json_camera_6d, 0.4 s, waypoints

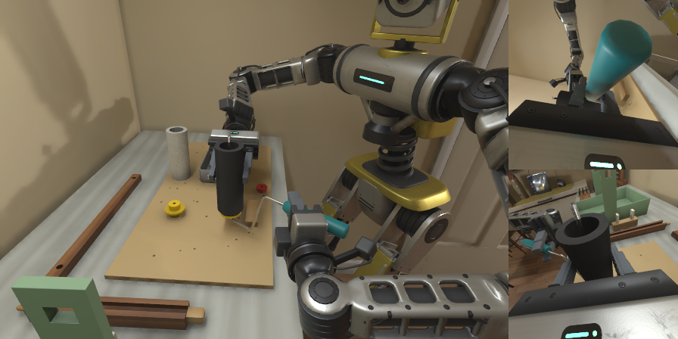R -52 12 570, -7 73 -68, -100 -6 4, 57. L 73 66 521, -6 -49 87, -3 87 49, 25. Base. Camera 448, 4 -88 -48
{"right": {"position": [-0.052, 0.012, 0.570], "rotation": [0.007, -0.681, -0.733, -0.997, -0.057, 0.043], "gripper": 0.057}, "left": {"position": [0.073, 0.066, 0.521], "rotation": [0.998, -0.001, 0.068, -0.032, 0.871, 0.490], "gripper": 0.025}, "base": [0.000, 0.000, 0.000]}

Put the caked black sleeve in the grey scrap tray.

{"right": {"position": [-0.047, -0.116, 0.500], "rotation": [0.009, -0.681, -0.732, -0.997, -0.058, 0.042], "gripper": 0.051}, "left": {"position": [0.073, 0.066, 0.521], "rotation": [0.998, 0.002, 0.069, -0.036, 0.870, 0.492], "gripper": 0.000}, "base": [0.000, 0.000, 0.000]}
